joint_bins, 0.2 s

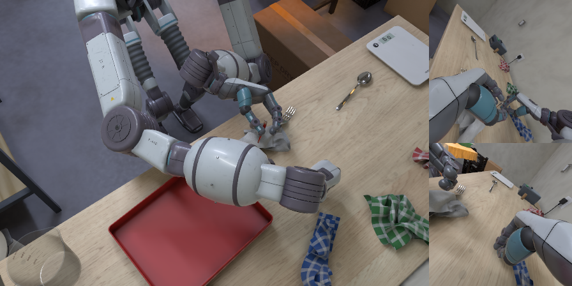R joints 112 21 -59 60 97 -84 -58, 905 -35 869, 1 1 -100, -4 100 1, 0, tips 18 51 150, 33 61 154, 5 63 154. L joints 70 2 -50 123 -44 -106 142, 720 -50 966, 95 -27 -13, -23 -94 26, 22, tips 21 -37 154, 29 -80 154, 6 -80 155. Torso joints 279. Base. Camera 1069 -467 1790, -41 29 -87, 58 82 0

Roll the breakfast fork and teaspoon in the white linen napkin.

128 128 128 128 128 128 128 0 128 128 128 128 128 128 128 128 128 128 128 128 128 128 128 128 49 128 128 128 128 128 128 128 128 128 128 128 128 128
